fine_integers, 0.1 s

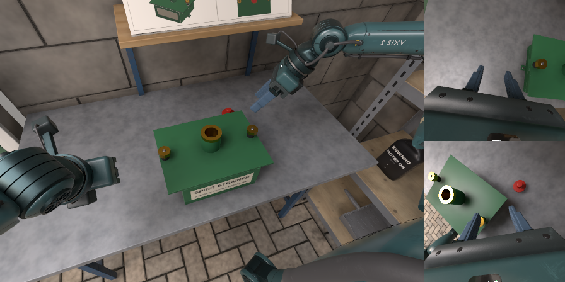R 411 -352 169, 42 31 -86, 39 -91 -14, 63. L 515 63 158, 45 -29 -85, -52 -85 1, 46. Base. Camera 204 77 552, 41 -48 -78, -74 -68 3
41104,-35192,16930,-27690,-5148,-7056,6291,51547,6272,15777,27646,-7791,7939,4597,0,0,0

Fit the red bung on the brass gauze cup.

41100,-37062,16033,-27036,-6930,-7582,6291,51555,6265,15769,27648,-7791,7937,4597,-1,0,0
